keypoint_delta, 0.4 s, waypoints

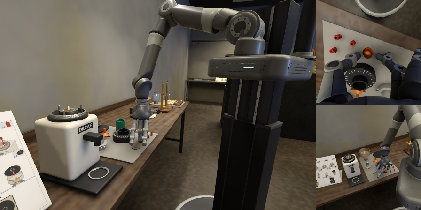R -77 351 822, 0 100 0, -4 0 -100, 43, tips 0 -34 176, 30 125 157, 0 32 178, -30 125 157. Base. Camera 388, 1 21 98, 100 -3 0

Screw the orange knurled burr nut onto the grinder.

R500513500499499496499499505t500500500i500500500m500500500r500500500 B500500500
